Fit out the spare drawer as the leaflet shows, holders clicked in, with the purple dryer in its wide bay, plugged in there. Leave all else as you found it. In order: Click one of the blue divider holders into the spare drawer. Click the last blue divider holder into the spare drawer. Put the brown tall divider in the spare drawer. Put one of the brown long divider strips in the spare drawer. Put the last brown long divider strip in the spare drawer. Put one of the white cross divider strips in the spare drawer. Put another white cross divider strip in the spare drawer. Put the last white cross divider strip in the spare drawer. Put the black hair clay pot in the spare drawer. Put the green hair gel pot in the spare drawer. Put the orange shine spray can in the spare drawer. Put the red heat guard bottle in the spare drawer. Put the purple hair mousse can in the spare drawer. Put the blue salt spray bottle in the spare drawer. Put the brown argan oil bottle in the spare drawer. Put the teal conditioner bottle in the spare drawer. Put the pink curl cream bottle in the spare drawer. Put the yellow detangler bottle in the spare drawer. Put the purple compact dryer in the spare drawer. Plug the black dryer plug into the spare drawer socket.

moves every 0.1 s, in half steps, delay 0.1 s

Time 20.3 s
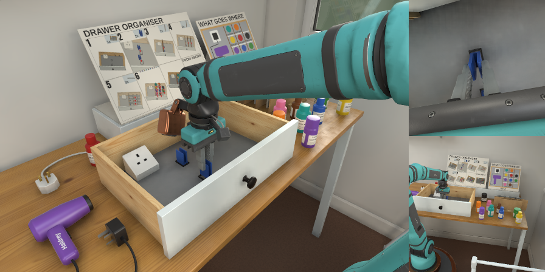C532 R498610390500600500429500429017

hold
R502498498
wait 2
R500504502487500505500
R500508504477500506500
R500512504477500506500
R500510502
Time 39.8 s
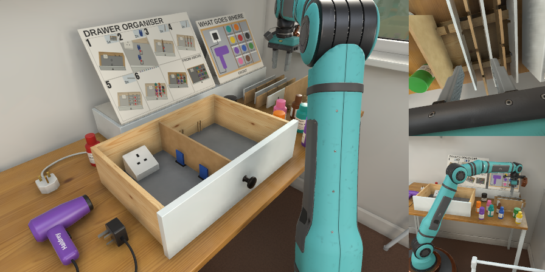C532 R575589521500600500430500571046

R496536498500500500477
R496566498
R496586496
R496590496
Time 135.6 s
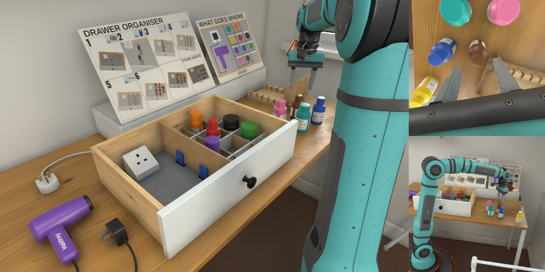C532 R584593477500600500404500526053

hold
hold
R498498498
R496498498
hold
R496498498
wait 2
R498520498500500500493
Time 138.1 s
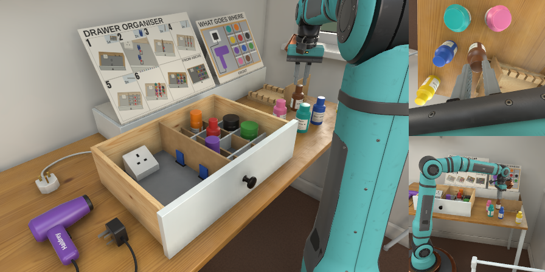C532 R580582472500600500403500525000

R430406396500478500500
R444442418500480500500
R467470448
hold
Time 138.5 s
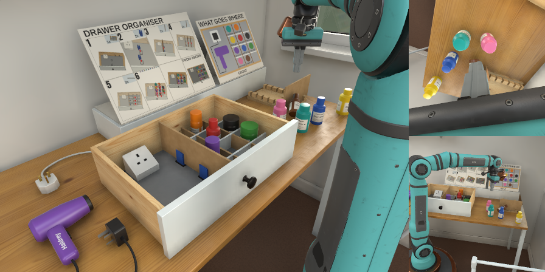C532 R571570459500600501401500516000

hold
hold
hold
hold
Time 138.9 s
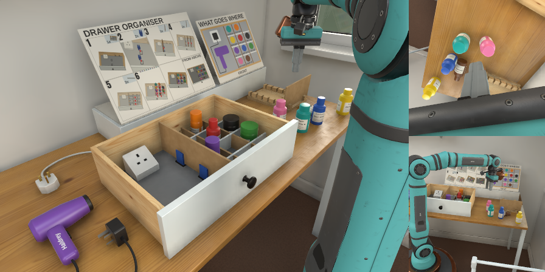C532 R571570458500600500401500515000

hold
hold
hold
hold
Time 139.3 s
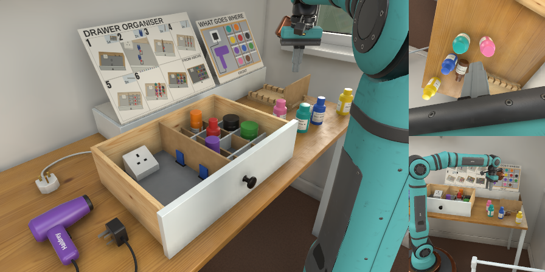C532 R571570458500600500401500515000

hold
R520498504500502500510
R541498510500504500533
R576504522500510500500
R603512531500514500534
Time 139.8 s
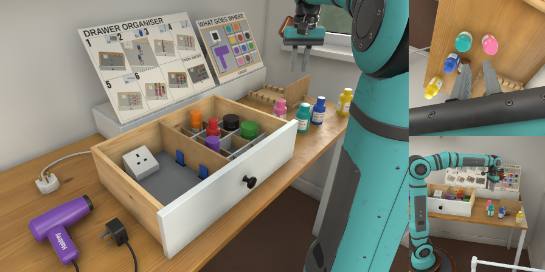C532 R576570460500600500401500517033

R621530535500516500500
R621550535500516500500
R602576527
R576592520
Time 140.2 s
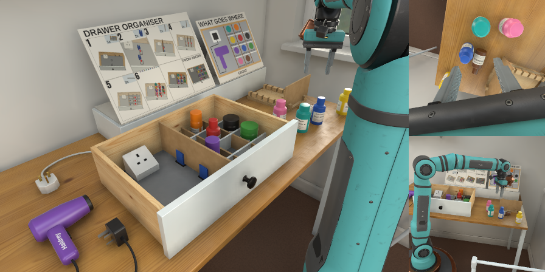C532 R594577465499600500403499525055

R547592511
R524576504
R508548499
hold
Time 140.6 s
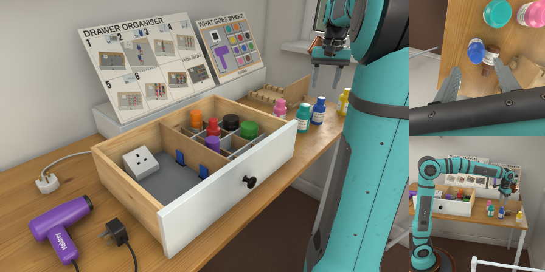C532 R600590467499600500403500526055

hold
hold
hold
hold
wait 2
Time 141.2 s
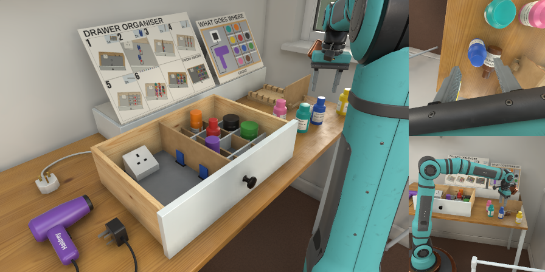C532 R601591467500600500403500526055

R500496498
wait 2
R500520500500500500492
R500544500
R500562500
R498562498
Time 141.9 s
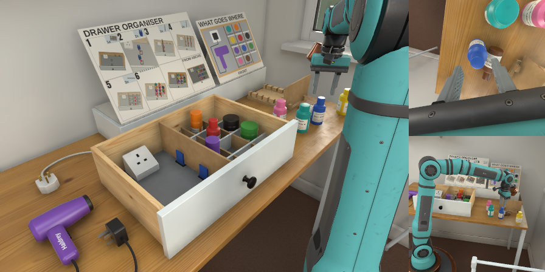C532 R601596467500600500403500526047

R498544498
R498524498502500498460
R498508498502500498460
R498500498502500500474
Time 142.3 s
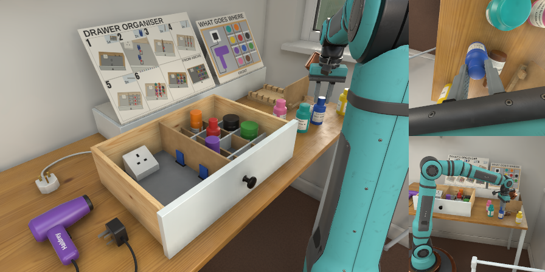C532 R601602467500600500403500526025

R498500498500500500500
R500496498
R498476498
R496446496
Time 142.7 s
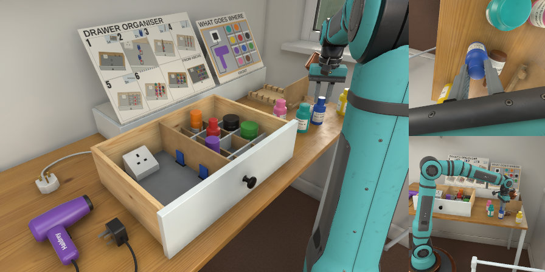C532 R601602467500600500403500526025

R489400491
R478366484
R455352467
R429356450
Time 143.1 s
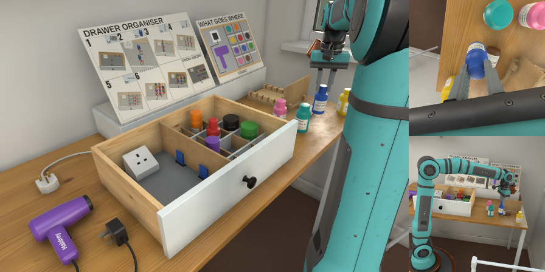C532 R598585465500600500403500526025

R402380434
R382408419
R367440410
R357464403
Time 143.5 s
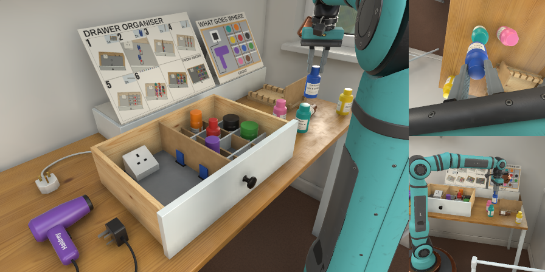C532 R581568455501600500403501526025

R351482400
R349492400
R349496400
R352500398
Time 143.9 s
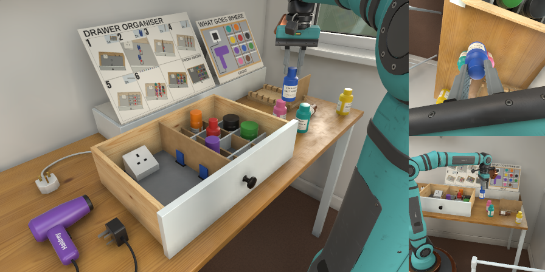C532 R558566440501600500403501526025

R352500398
R352502398
R353504400
R361508405
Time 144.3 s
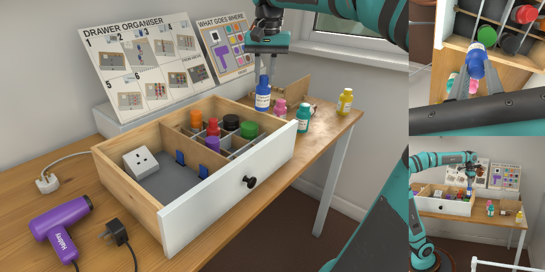C532 R534566424501600501403501526025

R384512420
R414518439
R448514462
hold
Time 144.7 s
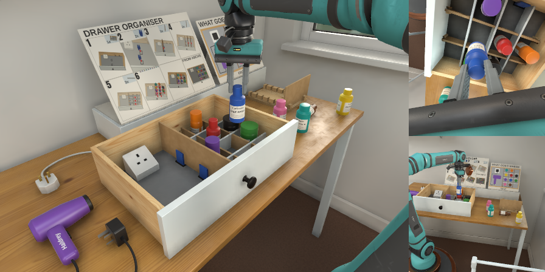C532 R519569414501600500403501526025

hold
hold
R498500498
hold
hold
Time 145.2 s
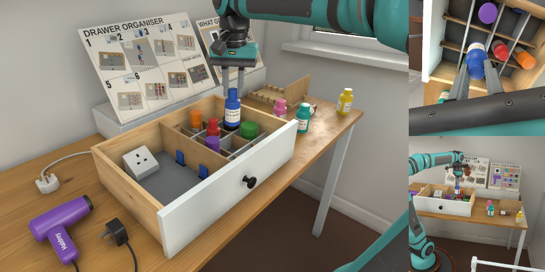C532 R517569413500600500403500526025

hold
R502498498
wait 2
R502524500
R502554500
R502592500
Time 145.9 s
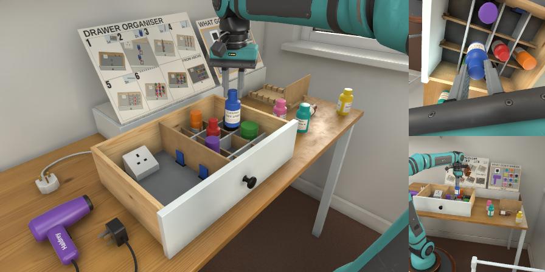C532 R517573414500600500403500526025

R500616500
R500622500
R500614498
R502588498
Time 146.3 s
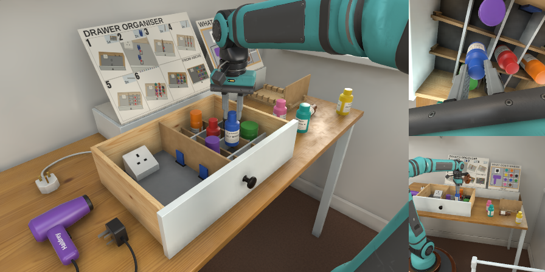C532 R517591414500600500403500526025

R502564498
R502536498
R500518498500500500510
hold
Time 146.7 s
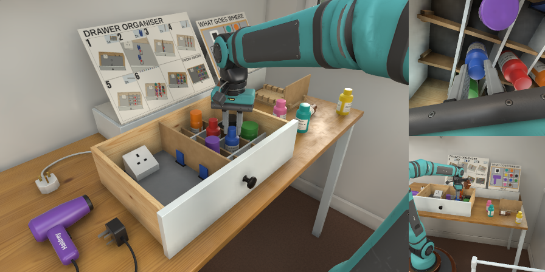C532 R517599414500600500403500526035

hold
hold
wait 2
R504474500
R513450509
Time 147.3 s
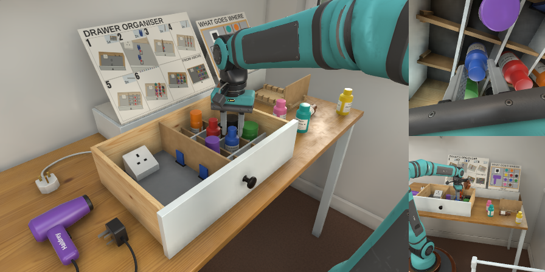C532 R517599414500600500403500526035

R539428532502504500500
R570422560502508498504
R598434585504514496500
R616452600507518495500
